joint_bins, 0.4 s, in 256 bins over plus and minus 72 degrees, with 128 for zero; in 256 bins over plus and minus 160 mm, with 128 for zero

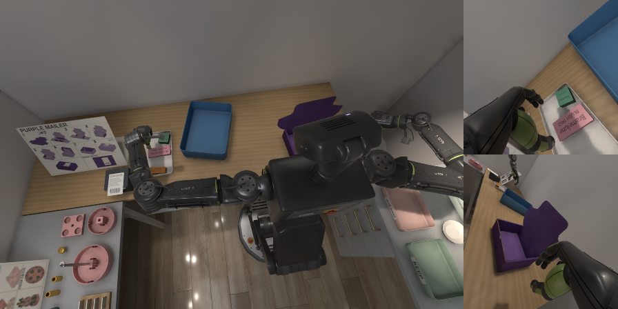R joints 94 114 -106 113 -45 52 106, 301 -408 190, 18 20 -96, 61 75 27, 30, tips 15 25 125, 23 69 125, 6 69 125, -10 40 66, -21 39 59. L joints 93 88 -108 74 97 -38 -19, 441 644 149, -1 15 -99, -100 -1 1, 67, tips 15 -5 124, 24 -88 125, 7 -88 125, -10 -40 66, -21 -39 60. Torso joints 464. Base. Camera -154 277 1130, 41 -3 -91, -15 -99 -3

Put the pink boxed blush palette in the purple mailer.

128 128 128 128 128 128 128 78 128 128 128 128 128 128 128 128 128 128 128 128 128 128 128 121 125 125 125 133 137 126 180 128 128 128 128 128 128 128 128 128 128 128 128 128 128 128 128 128 128 128
